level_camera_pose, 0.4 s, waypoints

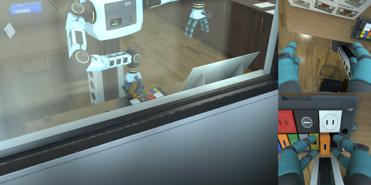R -58 898 1522, -3 100 -1, -90 -3 -44, 33, tips 19 -24 131, 19 25 131, -19 25 131, -19 -25 131. L 304 628 1722, 0 100 0, -81 0 -59, 112, tips 19 66 131, 19 -66 131, -19 -66 131, -19 66 131. Base. Camera 966, -1 51 86, 100 3 0
R485725631497600499410497456033t500500500i500500500m500500500r500500500 L576657681500600500419500441112t500500500i500500500m500500500r500500500 B500500500

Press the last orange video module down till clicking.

R482719628499600500415500447033i500501500
